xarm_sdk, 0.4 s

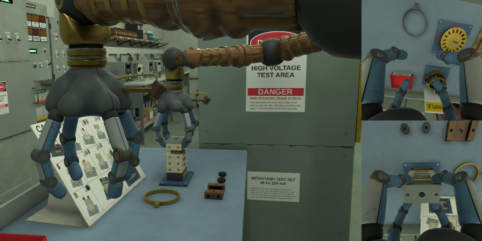R 722 -147 981, 0 0 -100, 52 85 0, 75, tips 0 -48 178, 48 -1 178, -1 47 177, -49 0 178. L 539 541 1079, 0 0 -100, -93 37 0, 99, tips 0 59 179, 60 0 179, 0 -59 179, -59 0 179. Camera 154 1022 1274, 42 -89 -17, -91 -42 -2
right.set_servo_cartesian([722.1, -146.8, 981.1, -179.8, -0.1, 148.4])
right.set_gripper_position(328)
right.move_thumb(0.0, -47.8, 178.0)
right.move_index(47.8, -0.9, 178.2)
right.move_middle(-0.7, 47.3, 177.5)
right.move_ring(-48.8, -0.2, 177.6)
left.set_servo_cartesian([539.0, 541.2, 1078.9, 179.9, -0.1, -112.0])
left.set_gripper_position(431)
left.move_thumb(0.0, 59.2, 179.0)
left.move_index(59.7, 0.0, 178.9)
left.move_middle(0.0, -59.4, 179.0)
left.move_ring(-59.2, 0.0, 178.9)

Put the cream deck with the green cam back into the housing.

right.set_servo_cartesian([721.2, -147.5, 967.9, -179.8, -0.1, 148.4])
right.set_gripper_position(264)
right.move_thumb(0.0, -39.8, 175.4)
right.move_index(34.8, 5.1, 174.2)
right.move_middle(7.3, 38.3, 175.5)
right.move_ring(-37.7, -7.8, 173.7)
left.set_servo_cartesian([538.9, 541.1, 1079.0, 179.9, -0.1, -112.0])
left.set_gripper_position(433)
left.move_thumb(0.0, 59.5, 179.1)
left.move_index(60.1, 0.0, 179.0)
left.move_middle(0.0, -59.8, 179.0)
left.move_ring(-59.5, 0.0, 179.0)
